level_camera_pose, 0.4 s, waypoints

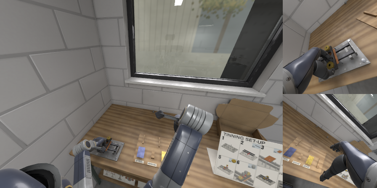R 174 405 308, 0 100 0, 31 0 95, 96, tips 15 -12 123, 21 106 124, 4 106 125, -13 107 122, -28 104 102. L -299 728 409, -1 100 1, -13 1 -99, 23, tips 15 -28 124, 24 -65 125, 6 -67 126, -10 -42 56, -22 -41 51. Base. Camera 803, 0 51 86, 100 0 0
R544601327500600500531500595096t500500500i500500500m500500500r500500500l500500500 L425682352499600501487501401023t500500500i500500500m500500500r500500500l500500500 B500500500

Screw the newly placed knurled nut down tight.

R543601327 L424682352501600501417501444008t498491497i499505499m500506498r500499499l501501501
